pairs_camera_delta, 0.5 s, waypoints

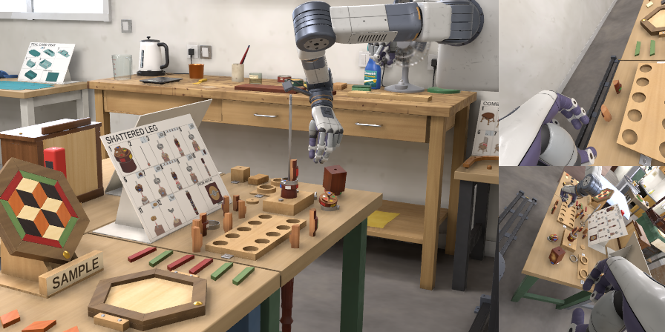R 458 -336 2367, -1 97 23, -72 16 -67, 16, tips 17 25 106, 17 69 108, 7 43 74, -10 40 66, -22 39 60. L 181 -27 1899, -19 96 19, -32 -24 91, 34, tips 15 -22 124, 24 -71 126, 7 -71 125, -10 -40 66, -22 -39 60. Base. Camera 587, 0 -97 -23

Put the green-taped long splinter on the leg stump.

R: position x=+0 y=+0 z=+0 grip=+1 thumb thumb_x=+0 thumb_y=+0 thumb_z=+0 middle middle_x=+0 middle_y=+0 middle_z=+0 ring ring_x=+0 ring_y=+0 ring_z=+0 little little_x=+0 little_y=+0 little_z=+0 | L: position x=-16 y=+110 z=-79 rotation rx=-1.6 ry=-6.3 rz=-1.7 grip=-1 thumb thumb_x=+0 thumb_y=+0 thumb_z=+0 index index_x=+0 index_y=+0 index_z=+0 middle middle_x=+0 middle_y=+0 middle_z=+0 ring ring_x=+0 ring_y=+0 ring_z=+0 little little_x=+0 little_y=+0 little_z=+0
